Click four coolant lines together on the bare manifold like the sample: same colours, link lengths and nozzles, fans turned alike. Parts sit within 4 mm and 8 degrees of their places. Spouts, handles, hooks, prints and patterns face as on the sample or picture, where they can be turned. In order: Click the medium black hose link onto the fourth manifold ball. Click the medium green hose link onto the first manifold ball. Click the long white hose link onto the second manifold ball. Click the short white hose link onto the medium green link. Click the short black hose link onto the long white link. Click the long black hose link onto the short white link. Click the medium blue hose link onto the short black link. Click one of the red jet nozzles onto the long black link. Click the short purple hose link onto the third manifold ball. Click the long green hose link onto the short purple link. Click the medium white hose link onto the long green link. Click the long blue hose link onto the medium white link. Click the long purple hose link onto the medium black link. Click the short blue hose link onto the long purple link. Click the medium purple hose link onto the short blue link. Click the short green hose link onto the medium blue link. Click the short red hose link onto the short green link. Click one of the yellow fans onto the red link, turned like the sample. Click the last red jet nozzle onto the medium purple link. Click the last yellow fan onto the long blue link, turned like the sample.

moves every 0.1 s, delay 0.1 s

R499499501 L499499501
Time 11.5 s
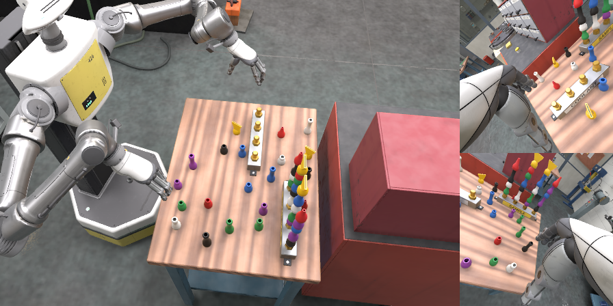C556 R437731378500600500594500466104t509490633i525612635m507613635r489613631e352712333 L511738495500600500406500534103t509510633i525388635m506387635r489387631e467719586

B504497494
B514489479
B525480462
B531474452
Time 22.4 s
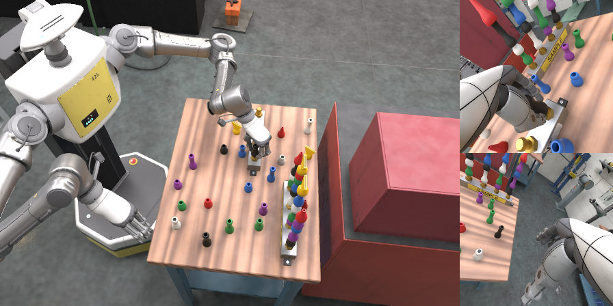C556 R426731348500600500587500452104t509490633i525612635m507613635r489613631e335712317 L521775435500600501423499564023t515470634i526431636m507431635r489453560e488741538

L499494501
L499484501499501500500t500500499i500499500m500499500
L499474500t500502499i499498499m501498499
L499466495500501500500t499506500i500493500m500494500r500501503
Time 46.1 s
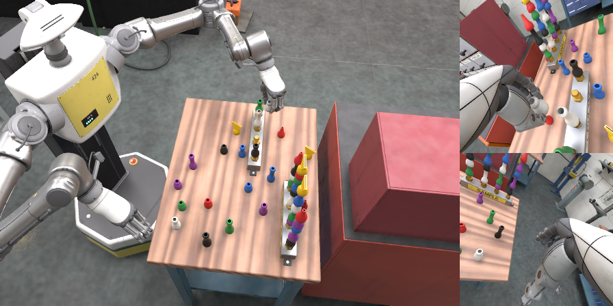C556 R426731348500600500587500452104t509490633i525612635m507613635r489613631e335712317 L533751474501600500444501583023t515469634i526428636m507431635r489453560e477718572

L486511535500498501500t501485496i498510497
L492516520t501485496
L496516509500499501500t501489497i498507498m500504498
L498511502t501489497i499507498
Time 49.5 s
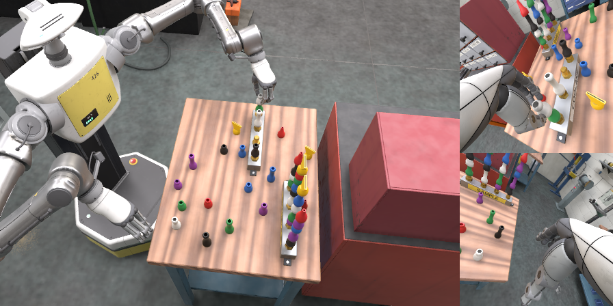C556 R426731348500600500587500452104t509490633i525612635m507613635r489613631e335712317 L527757489501600500445500584026t515470634i527426636m507430635r489453560e466712585

L470485469500513500500i499495500
L465500463500514500500i499499500r500501506
L463513461500514500500r500502505
L464519461500514501500r500502504
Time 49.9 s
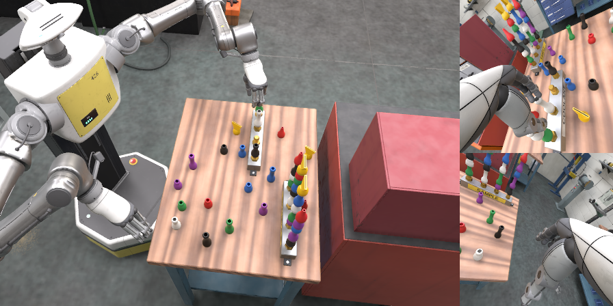C556 R426731348500600500587500452104t509490633i525612635m507613635r489613631e335712317 L517751478501600500461500592041t514478634i526419636m507421635r489455567e471713580

L464524463500514501500m500500501
L466527465499514500500r500500501
L468531467499514500500r500500501
L470535470499513500500
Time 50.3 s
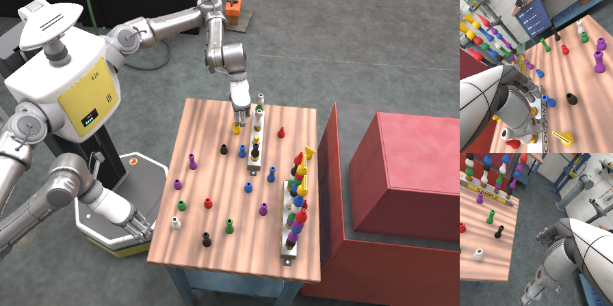C556 R426731348500600500587500452104t509490633i525612635m507613635r489613631e335712317 L502761462501600501480500598041t514478634i526421636m507420635r489456571e477724571

L476536476500512500500
L482534483500511500500
L490528491499508500500
L495522497499505500500
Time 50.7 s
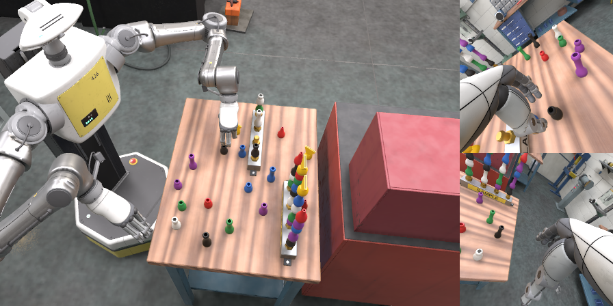C556 R426731348500600500587500452104t509490633i525612635m507613635r489613631e335712317 L492775451501600501498499600041t514478634i526421636m507421636r489456571e480736562

L499511500500503500500
L499504500
hold
hold
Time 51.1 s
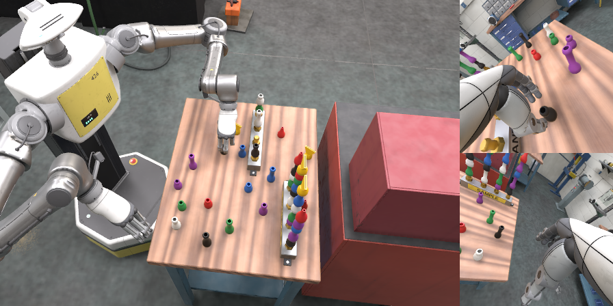C556 R426731348500600500587500452104t509490633i525612635m507613635r489613631e335712317 L491781450501600500503500600041t514478634i526421636m507421636r489456571e480739561

L500509501499500500500
L500520501
L499525501
L499522501t500499501i500502500m500503500
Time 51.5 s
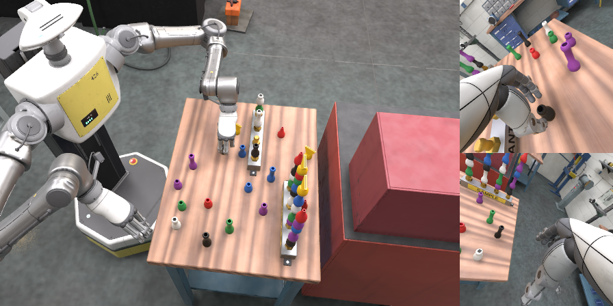C556 R426731348500600500587500452104t509490633i525612635m507613635r489613631e335712317 L491785450500600500503500600041t514478634i526421636m507421636r489456571e479742561

L499515501t501496501i500506500m500506500
L499507501
Lt501495500i500506500m500506500
Lt501495500i500506500m500506500
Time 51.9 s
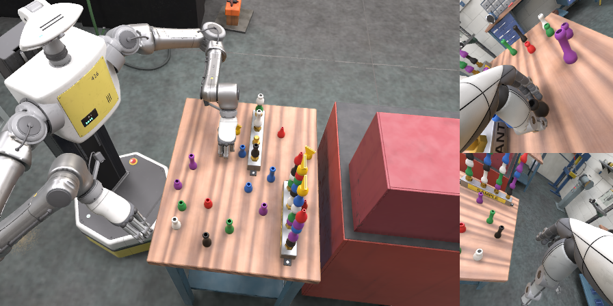C556 R426731348500600500587500452104t509490633i525612635m507613635r489613631e335712317 L491792450500600500503500600034t514475634i526425636m507425636r489456571e477746561

Lt501495500i500506500m500506500
Lt501495500i500506500m500506500
Lt500497499i500502499m500502499
Lt501491498i499503499m499504498r500500498
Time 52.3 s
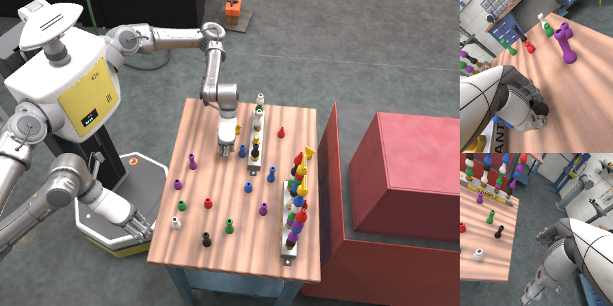C556 R426731348500600500587500452104t509490633i525612635m507613635r489613631e335712317 L491792450501600500503500600025t515473635i526431636m507431636r489456571e477746562

Lt501485496i499505498m499506497r500500497
Lt502484496i499507498m499507497r500500497
Lt501484496i499508498m500508497r500500497
L500497500500499501500t501485496r500500497
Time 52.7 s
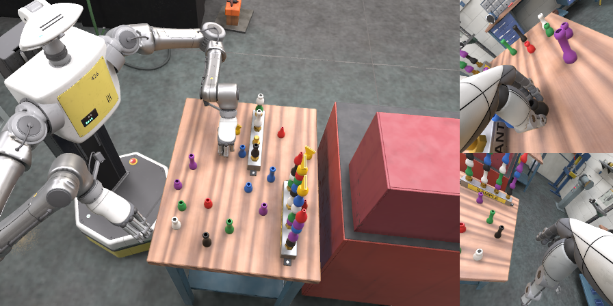C556 R426731348500600500587500452104t509490633i525612635m507613635r489613631e335712317 L491792450501600500503500600023t515471634i526431636m506431636r489456569e477746562

L500488501500497501500t501485496r500500497
L500476501500495500500t501485496r500500497
L504463504500492499500t501485496r500499497
L510456508500489500500t501485496r500499497
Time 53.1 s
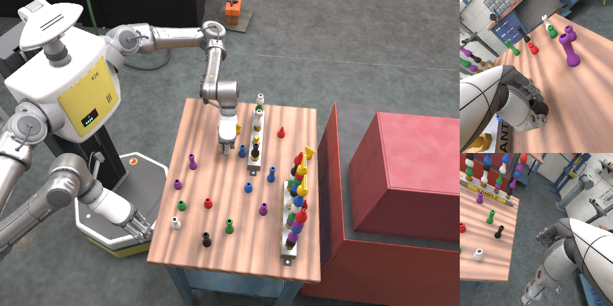C556 R426731348500600500587500452104t509490633i525612635m507613635r489613631e335712317 L491788450500600500499500600023t515471634i526431636m507431636r489456565e478744562

L519452513500488500500t501485496r500499497
L525454516500487500500t501485496r500499498
L530456520500487500500t501485496r500499498
L533460522500487500500t501485496r500499499
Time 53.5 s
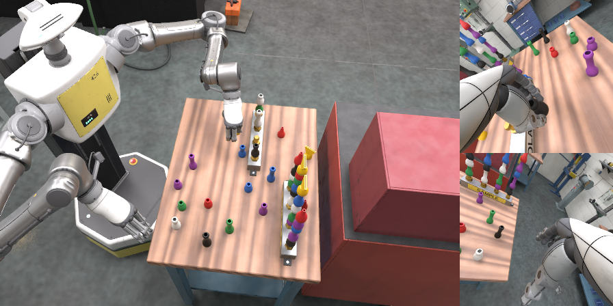C556 R426731348500600500587500452104t509490633i525612635m507613635r489613631e335712317 L499769455500600500483500598023t515471634i526431636m507431636r489455561e479733565

L536464524500487500500t501485496r500499499
L538467524500487500500t501485496
L537474523500488500500t501485496
L533483521500490500500t501485496
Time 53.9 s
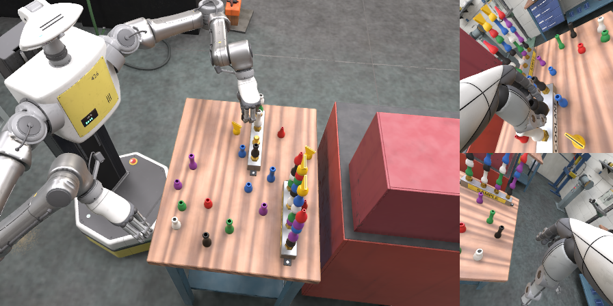C556 R426731348500600500587500452104t509490633i525612635m507613635r489613631e335712317 L514754464500600499464501593023t515471634i526431636m507431636r489454560e478722570

L524495516500492499500t501485496
L515504511501494499500t500485496
L506505505t500485496
Lt500485496
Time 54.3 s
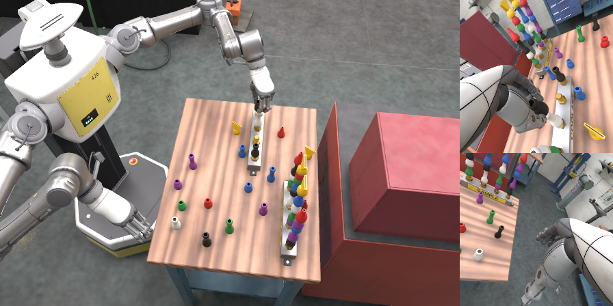C556 R426731348500600500587500452104t509490633i525612635m507613635r489613631e335712317 L525751471500600500453500588023t515471634i526431636m507431636r489454560e477719572

L499500500t500485496
Lt500485496
Lt500485496
Lt500485496
L498499500t500485496
Lt500485496
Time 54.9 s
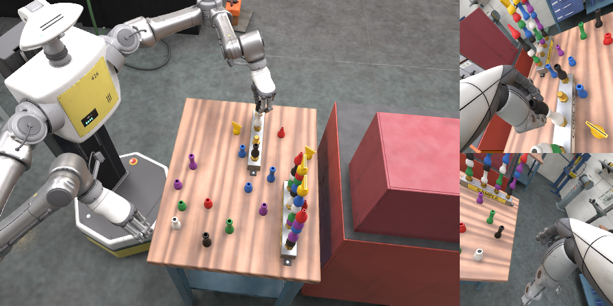C556 R426731348500600500587500452104t509490633i525612635m507613635r489613631e335712317 L525752471500600500453500588023t515471634i526431636m507431636r489454560e477720572

Lt500485496
Lt500485496
Lt500485496
Lt500485496
L499500500499500500500t501476493i498512496m499512495r500500501
L498503501498500499500t503466487i497518494m499517493e498500503
L498507501498500498500t503465486i497518493m499517492
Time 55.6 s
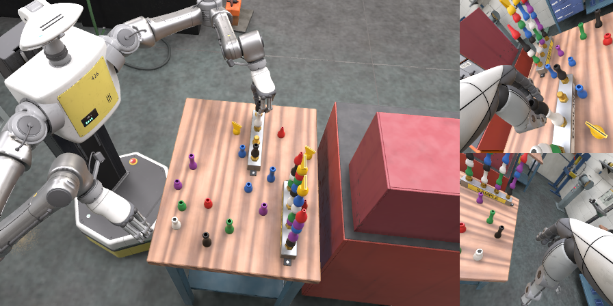C556 R426731348500600500587500452104t509490633i525612635m507613635r489613631e335712317 L525752471500600500453500588023t515471634i526431636m507431636r489454560e477720572

L499510501t503465486i497519493m500518492
L499513500t503465486r500500499
L499517500t502465486
L499518500t502465486
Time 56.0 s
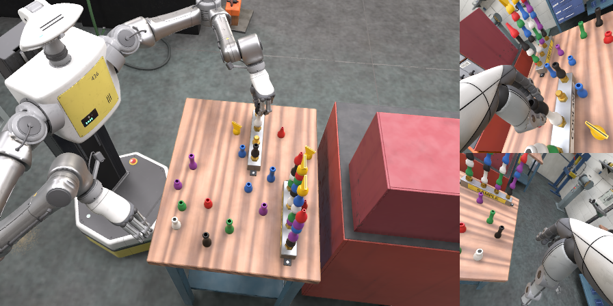C556 R426731348500600500587500452104t509490633i525612635m507613635r489613631e335712317 L525756471502600498453503588022t515470634i526432635m507432635r489454561e476721573

L498518501t503465486m498517492
L499514501500500501500t504465486i497518494m498518492
L499504501t504465486i497517494
L499500501t504465486
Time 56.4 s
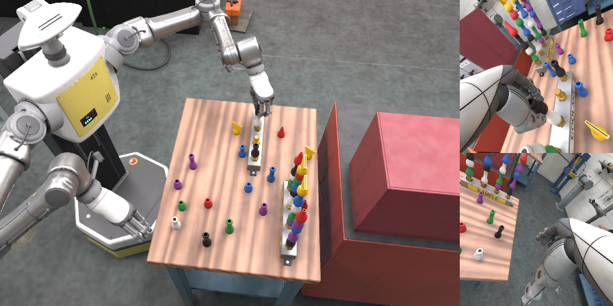C556 R426731348500600500587500452104t509490633i525612635m507613635r489613631e336712317 L525758471503600497453504588020t515469634i526432635m506433635r489454560e476723574

L499500500t504465486
Lt504465486
Lt504465486
Lt504465486
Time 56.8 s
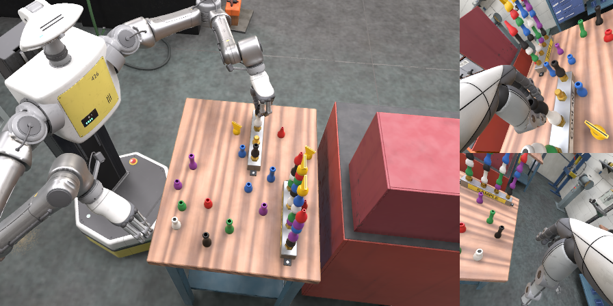C556 R426731348500600500587500452104t509490633i525612635m507613635r489613631e336713317 L525757471502600498453503588021t515470634i526432635m506432635r489454560e476722574

L498499500t504465486
L498497500t504465486
Lt502482495i498509498m500509497
L498499500t500501500i500501500m500501500
L499498500500500500500i500499500m500500499
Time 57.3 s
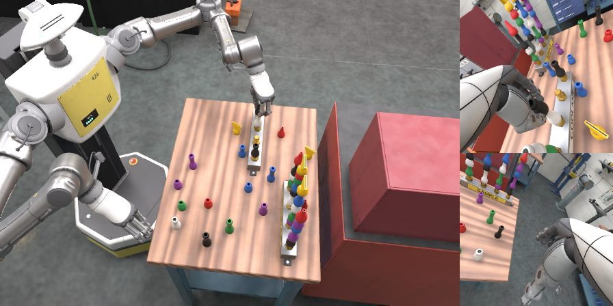C556 R426731348500600500587500452104t509490633i525612635m507613635r489613631e335712317 L525757471502600498453503588021t515470634i526432636m506432636r489454560e476722574

L499496500502500502500m500500499
L499489500t500500499i500499499m500500499
L499478500m500499500
L495472492t499504500i500495500m500495500r500500501
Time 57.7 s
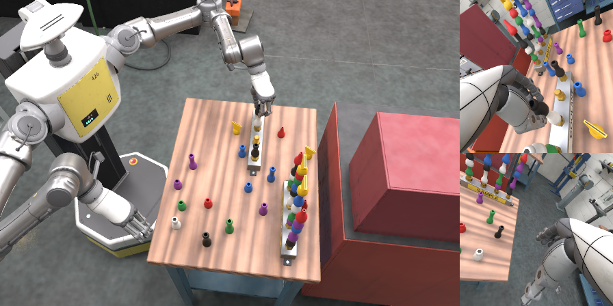C556 R426731348500600500587500452104t509490633i525612635m507613635r489613631e335712317 L525756471500600499453500588026t515472634i527430636m506430635r489454560e477721572

L488474477t499507500i499492500m500491500r500502505
L483482462i499491501m500491500r500501506
L480491452t499503500i499494500r500501506
L478498448r500501506
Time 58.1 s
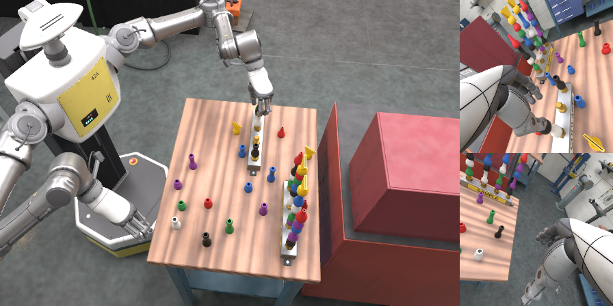C556 R426731349500600500587500451104t509490633i525612635m507613635r489613631e335712317 L521746462500600499453501588038t514477634i526423635m506423635r489455564e481719565

L477502448r500501505
L477505449
L477507449m501500500
L477509449
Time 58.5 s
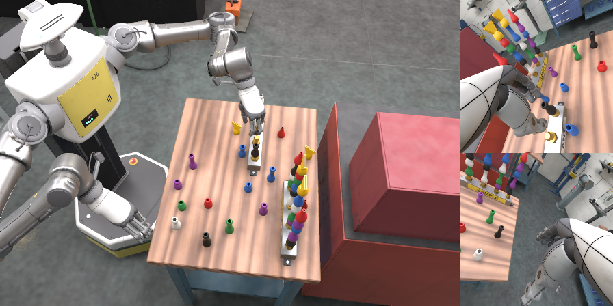C556 R426731348500600500587500452104t509490633i525612635m507613635r489613631e335712317 L512747440500600500453500588042t514478634i525420635m506420636r489456570e489724547

L477510450
L477511450
L478511450
L478511450
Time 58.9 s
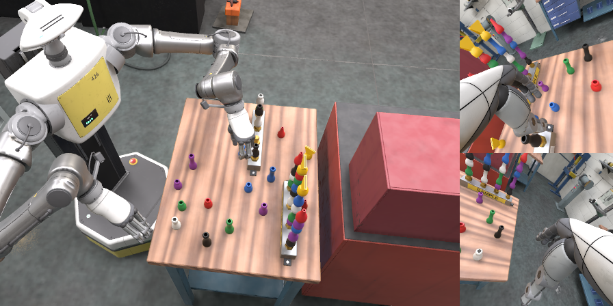C556 R426731348500600500587500452104t509490633i525612635m507613635r489613631e335712317 L503751419500600500453500588042t514478634i525420635m507420635r489456571e493729526

L478512451e498507450
L478513451e495507450
L478514451e492508450
L478514451e489508451
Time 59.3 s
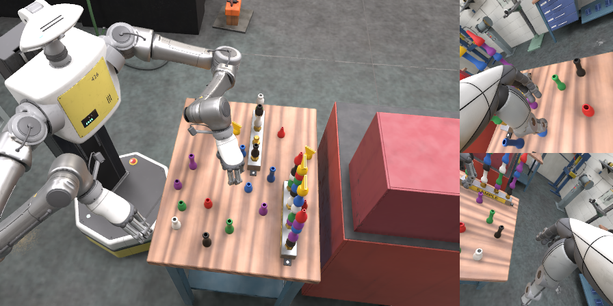C556 R426731348500600500587500452104t509490633i525612635m507613635r489613631e335712317 L494756397500600500453500588042t514478634i525420635m507420635r489456571e493732505

L478515452e487507453
L479515452
L479516452
L480515455
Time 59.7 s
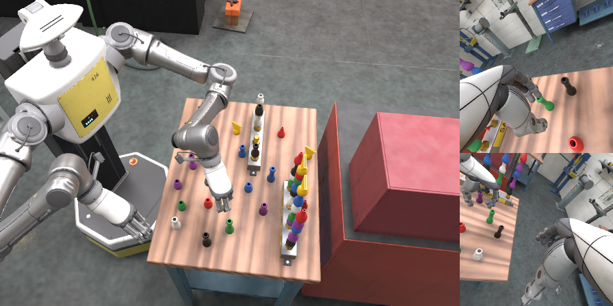C556 R426731348500600500587500452104t509490633i525612635m507613635r489613631e336712317 L485763376500600500453500588042t514478634i525420635m507420635r489456571e487734485

L483515460
L487513468
L491511478
L495508489
